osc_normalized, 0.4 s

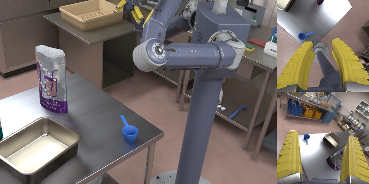R 410 -252 470, 15 98 -15, 91 -7 41, 110. L 375 85 521, 37 -26 -89, -9 -97 24, 47. Camera 713 1539 1163, -18 -82 -54, -98 17 7

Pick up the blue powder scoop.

[0.000, 0.000, 0.000, 0.000, 0.000, 0.000, -1.00, 0.043, -0.247, -0.385, 0.142, 0.211, 0.551, 0.17]
